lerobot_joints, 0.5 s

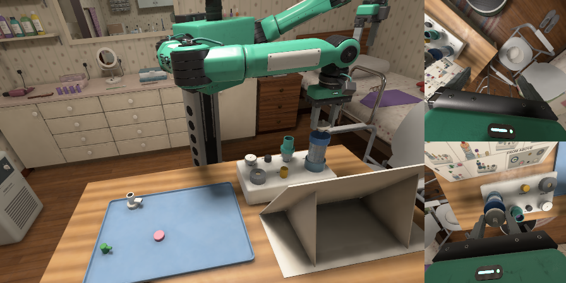R joints 96 24 -93 83 -84 90 90, 652 -83 241, -1 0 -100, -50 -87 1, 44. L joints 121 39 -102 92 -66 97 -129, 597 213 414, 0 0 -100, 0 100 0, 110. Torso joints 645. Base. Camera 927 -697 579, -69 49 -53, 62 78 -8
{"right_j1.pos": 96.3, "right_j2.pos": 23.6, "right_j3.pos": -93.1, "right_j4.pos": 83.2, "right_j5.pos": -84.1, "right_j6.pos": 90.3, "right_j7.pos": 89.6, "right_grip.pos": 40, "left_j1.pos": 120.8, "left_j2.pos": 39.2, "left_j3.pos": -102.1, "left_j4.pos": 91.8, "left_j5.pos": -66.3, "left_j6.pos": 97.1, "left_j7.pos": -128.5, "left_grip.pos": 100, "t1.pos": 645.1, "forward.pos": 0.0, "left.pos": 0.0, "turn_left.pos": 0.0}

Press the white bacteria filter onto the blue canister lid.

{"right_j1.pos": 94.3, "right_j2.pos": 23.5, "right_j3.pos": -94.0, "right_j4.pos": 83.2, "right_j5.pos": -85.7, "right_j6.pos": 88.4, "right_j7.pos": 89.6, "right_grip.pos": 30, "left_j1.pos": 120.7, "left_j2.pos": 39.1, "left_j3.pos": -102.1, "left_j4.pos": 91.5, "left_j5.pos": -66.3, "left_j6.pos": 97.1, "left_j7.pos": -128.7, "left_grip.pos": 100, "t1.pos": 645.0, "forward.pos": 0.0, "left.pos": 0.0, "turn_left.pos": 0.0}
